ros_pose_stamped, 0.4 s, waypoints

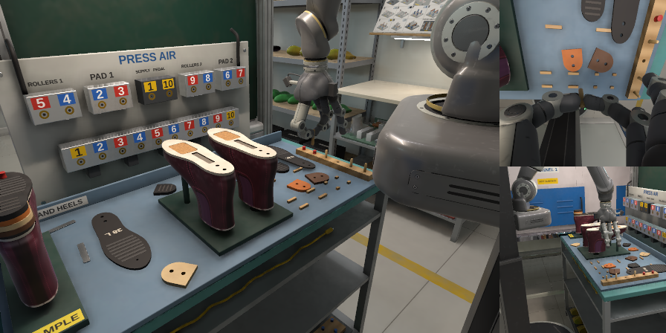R 386 -262 178, -2 -6 -100, -33 -94 6, 1, tips 0 -15 157, 30 95 176, 0 10 159, -30 94 176. Base. Camera 108 547 479, 47 -78 -42, -86 -51 -2
pose: {position: {x: 0.3856, y: -0.2624, z: 0.1785}, orientation: {x: 0.985, y: -0.168, z: -0.003, w: 0.032}}
gripper: {position: 0.0013}
thumb: {thumb_x: 0.0000, thumb_y: -0.0148, thumb_z: 0.1569}
index: {index_x: 0.0303, index_y: 0.0950, index_z: 0.1757}
middle: {middle_x: 0.0000, middle_y: 0.0099, middle_z: 0.1591}
ring: {ring_x: -0.0303, ring_y: 0.0944, ring_z: 0.1763}
base: {forward: 0.0000, left: 0.0000, turn_left: 0.000}

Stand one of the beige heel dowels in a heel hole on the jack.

pose: {position: {x: 0.4085, y: -0.1227, z: 0.2349}, orientation: {x: 0.985, y: -0.168, z: -0.005, w: 0.029}}
gripper: {position: 0.0000}
thumb: {thumb_x: 0.0000, thumb_y: 0.0010, thumb_z: 0.1469}
index: {index_x: 0.0303, index_y: 0.0951, index_z: 0.1756}
middle: {middle_x: 0.0000, middle_y: -0.0150, middle_z: 0.1427}
ring: {ring_x: -0.0303, ring_y: 0.0945, ring_z: 0.1762}
base: {forward: -0.0001, left: 0.0000, turn_left: 0.000}
